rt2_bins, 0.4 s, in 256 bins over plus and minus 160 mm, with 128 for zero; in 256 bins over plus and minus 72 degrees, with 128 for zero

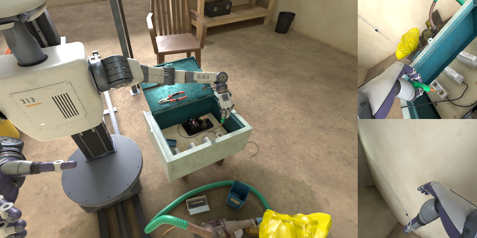R 498 53 921, 46 89 1, 80 -43 41, 96, tips 15 -12 123, 21 106 124, 4 106 125, -13 107 122, -28 104 102. L 71 753 412, 6 7 -100, -98 18 -5, 11, tips 16 -34 124, 24 -59 125, 7 -62 125, -10 -41 61, -21 -40 55. Base. Camera 702 202 1200, -65 27 -71, 40 92 -2

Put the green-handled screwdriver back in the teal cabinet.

0 128 128 128 128 128 128 0 128 128 128 128 128 128 128 128 128 128 128 128 128 128 128 129 125 131 130 128 179 255 128 128 128 128 128 128 128 128 128 128 128 128 128 128 128 128 128 128
